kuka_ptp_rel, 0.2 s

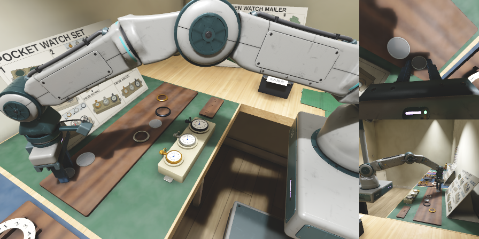R joints -20 69 12 48 -13 64 -6, 695 290 22, 0 0 -100, -58 82 0, 36. Torso joints 577. Base. Camera 300 467 468, 31 -71 -64, -91 -41 2

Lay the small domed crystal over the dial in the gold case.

PTP_REL {A1 0.11, A2 -1.78, A3 0.09, A4 0.99, A5 0.16, A6 0.79, A7 0.05}
GRIP(33.3)
